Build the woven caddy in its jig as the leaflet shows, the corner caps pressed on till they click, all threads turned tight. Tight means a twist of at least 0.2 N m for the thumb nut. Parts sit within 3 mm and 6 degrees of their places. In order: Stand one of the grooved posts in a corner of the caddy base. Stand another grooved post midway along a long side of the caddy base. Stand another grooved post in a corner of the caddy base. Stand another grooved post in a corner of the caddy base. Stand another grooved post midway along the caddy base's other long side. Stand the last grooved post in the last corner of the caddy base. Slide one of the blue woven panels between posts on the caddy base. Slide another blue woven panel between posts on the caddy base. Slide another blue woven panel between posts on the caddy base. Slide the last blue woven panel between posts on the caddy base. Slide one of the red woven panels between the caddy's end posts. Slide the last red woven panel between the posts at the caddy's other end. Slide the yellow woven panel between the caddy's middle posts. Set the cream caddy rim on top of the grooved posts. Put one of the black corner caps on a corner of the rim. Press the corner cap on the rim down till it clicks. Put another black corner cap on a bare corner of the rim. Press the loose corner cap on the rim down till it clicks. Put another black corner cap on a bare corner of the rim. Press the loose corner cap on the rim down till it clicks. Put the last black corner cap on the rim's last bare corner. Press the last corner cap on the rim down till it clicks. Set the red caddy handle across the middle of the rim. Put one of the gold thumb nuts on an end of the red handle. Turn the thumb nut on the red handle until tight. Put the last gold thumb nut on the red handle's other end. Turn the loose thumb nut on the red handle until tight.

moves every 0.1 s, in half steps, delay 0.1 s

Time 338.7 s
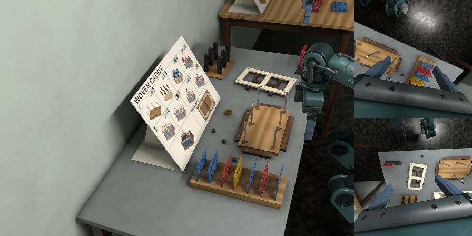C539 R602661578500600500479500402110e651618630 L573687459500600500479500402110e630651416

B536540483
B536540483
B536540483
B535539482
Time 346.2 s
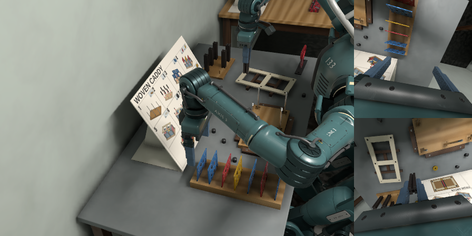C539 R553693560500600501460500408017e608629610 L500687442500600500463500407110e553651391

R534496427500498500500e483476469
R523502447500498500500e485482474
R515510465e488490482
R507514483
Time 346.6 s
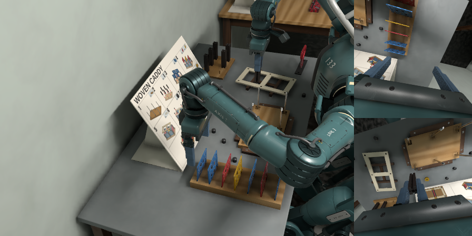C539 R560693544500600501462500408017e604625603 L500687442500600500463500407110e553651391

R502514496
R500510500
hold
R500502500
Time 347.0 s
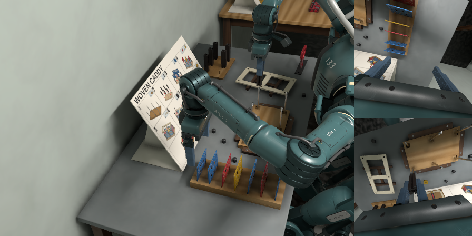C539 R561695542500600500462500408017e603625603 L500687442500600500463500407110e553651391

hold
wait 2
R498504499
R498508499
R498510499
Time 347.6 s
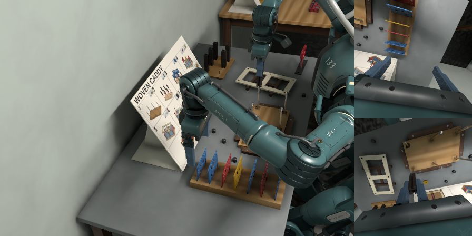C539 R560696542500600500462500408017e603625603 L500687442500600500463500407110e553651391

R500508500
R500506500
R500506500
R500508500
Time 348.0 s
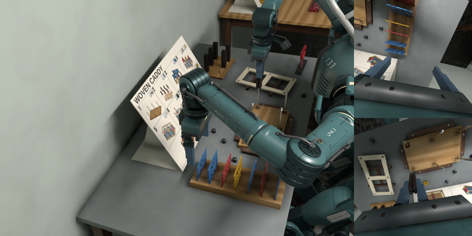C539 R560697542500600500462500408017e602626603 L500687442500600500463500407110e553651391

R500508500
R500506500
hold
hold
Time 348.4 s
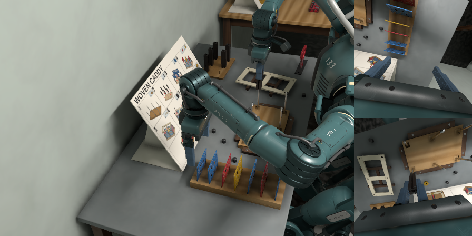C539 R560699542500600500462500408017e602626603 L500687442500600500463500407110e553651391

hold
R500518500
R500538500
R500560500e481518498
R500572500e477522497
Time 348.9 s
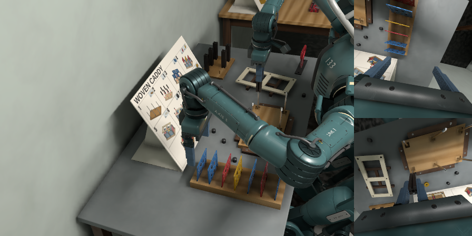C539 R560702542500600500462500408017e601628603 L500687442500600500463500407110e553651391

R500572500e476524496
R500564500
R500548500
R500536500
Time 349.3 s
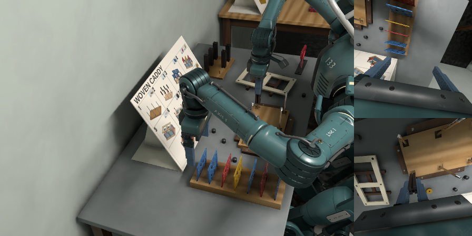C539 R560718542500600500462500408017e595634602 L500687442500600500463500407110e553651391

R500522500
R500514500
R500506500
R500504500
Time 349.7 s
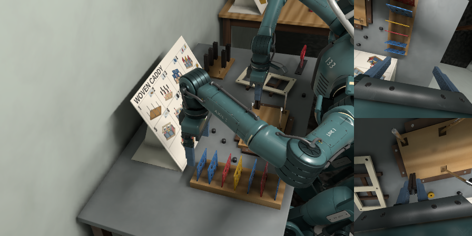C539 R560722542500600500462500408017e594635602 L500687442500600500463500407110e553651391

hold
hold
R500504500500500500512
hold
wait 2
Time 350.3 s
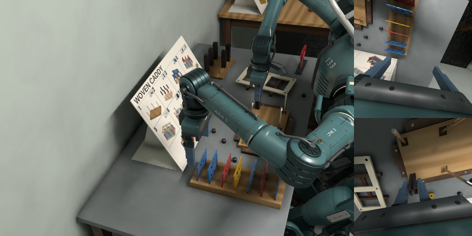C539 R560723542500600501462500408028e593635602 L500687442500600500463500407110e553651391

R500488500
R500470500
R500442500
R500416500e531464503
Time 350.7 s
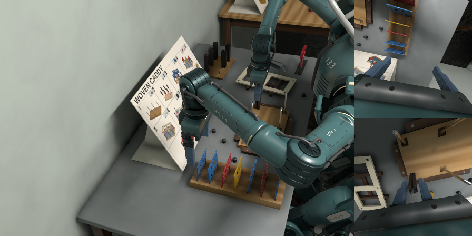C539 R561719542500600500462500408029e596633602 L500687442500600500463500407110e553651391

R498408510e537464505
R492420527e539476515
R484450552e536496527
R475482578e535514539
